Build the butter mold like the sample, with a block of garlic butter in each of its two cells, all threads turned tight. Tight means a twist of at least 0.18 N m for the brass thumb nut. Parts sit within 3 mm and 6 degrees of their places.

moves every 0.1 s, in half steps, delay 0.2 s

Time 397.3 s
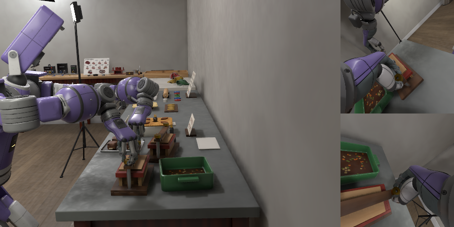C512 R463592518500600501564501424020t514528624i523564625m506563625r490540558e398543476 L465592570500600500536500593020t515472624i524438625m506436625r490458557e422555641

R500500502500414502500t500499500i500502500m500502500 L498500498502416500500t500501500i500497500m500497500r500500501
R498500500500392500500t500498500i500503500m500503500 L498500502500394500500t500501499i500497500m500497500
R496500500500394500500t500495500i500505500m500507500r500500501 L496500500498396500500t500504499i500495500m500494500r500500502e483484577
R498500500500398500500t501497500m500506499r500500503 L498500500498398500500i500495500r500500504
R500500500500400500500m500504499r500500504e447502470 L498502500498400502500t500502500r500500505e493484528
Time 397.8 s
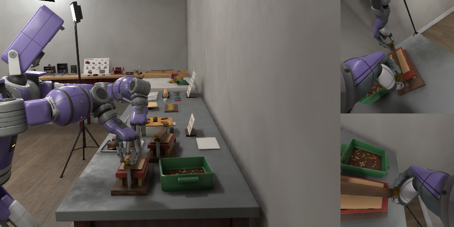C512 R463592518499600500593500464026t513525624i524567625m506567626r490540560e392545471 L465592570500600501486499599026t516475624i524434625m506433626r490459559e421555649

R500500498502402500500m500501500r500500504 L498500498498402500500r500500505e498518502
R502500498502402500500t501500500r500500503 L500500498500402500500t500499500
R502500498502402500500t501503500i500499500m500499500 L502500498500400500500t500498500i500501500m500503499r500500503
R500500498502402500500t501505500i500496500m500495500 L502500500500400500500t500495500i500504500m500506499
R500498500502400500500m500495500 L502500500500398500500m500505500r500500501
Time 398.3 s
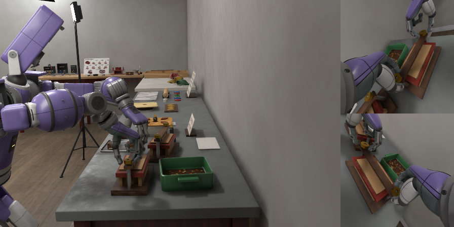C512 R462592518500600499591501542033t514523624i524570625m506571625r490540565e381546464 L465592570500600500420500560034t515478624i524430625m507429626r490460565e419554655

R500500502500418500500t500504500i500496500m500495500 L500500500502420500500i500504500m500499500
R500500502500452498500t500504500i500496500m500495500 L500500500502454500500t499497500i500504500m500498500
Rt500501500i500496500 L498500502502480500500t499497500i500504500
R500500500500496500500t500503499i500501500m500499499 Lt500496500
Rt500507498i499499499m500497498r500500498 Lt500499500i499501500m500501500
